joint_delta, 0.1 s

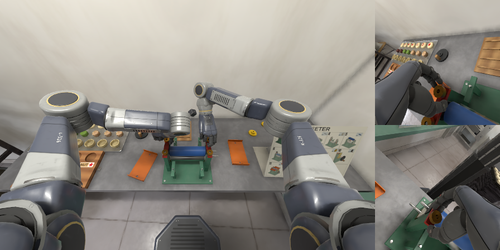R joints 11 85 -95 53 110 -114 -144, 471 -104 1023, 0 0 -100, -98 -17 0, 35, tips 15 22 124, 24 72 126, 7 72 126, -10 40 66, -22 39 60. L joints 17 91 -103 99 62 -102 132, 469 102 1023, 0 0 -100, -64 -76 0, 34, tips 15 -22 125, 24 -71 126, 7 -71 126, -10 -40 66, -21 -39 60. Torso joints 668. Base. Head 0 48. Camera 114 0 1528, 67 0 -75, 0 -100 0

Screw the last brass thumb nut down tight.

R503499502501503502509472t500511500i500489500m500488500r500500500l500499499 L502500499502497504494480t500492499i500508500m500508500l500500500 B500500500
